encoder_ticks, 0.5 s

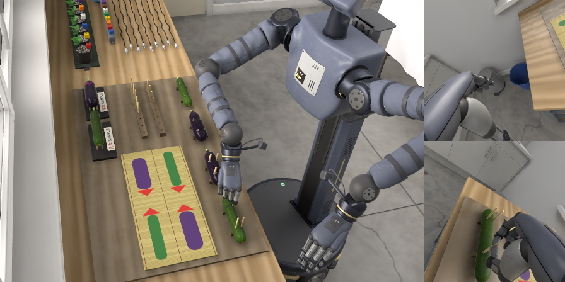R joints 66 8 -90 88 49 -46 25, 479 170 832, 5 9 -99, 45 89 11, 0, tips 18 38 106, 19 53 108, 7 45 63, -10 42 56, -22 42 51. L joints 7 121 -36 116 78 -22 47, 428 510 973, 0 0 -100, -97 -22 0, 96, tips 15 12 123, 21 -106 124, 4 -106 125, -13 -107 122, -28 -104 102. Torso joints 680. Base. Camera 1068 981 2042, -37 -62 -69, -88 46 6
2794,2135,1026,3048,2602,1527,2335,0,18,38,106,19,53,108,7,45,63,-10,42,56,-22,42,51,2124,3427,1644,3363,2938,1794,2580,96,15,12,123,21,-106,124,4,-106,125,-13,-107,122,-28,-104,102,680,0,0,2048

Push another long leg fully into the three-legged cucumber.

2798,2140,1032,3063,2599,1518,2341,7,18,32,106,18,62,108,7,44,67,-10,41,59,-21,41,54,2123,3427,1646,3362,2940,1793,2579,96,15,12,123,21,-106,124,4,-106,125,-13,-107,122,-28,-104,102,680,0,0,2048
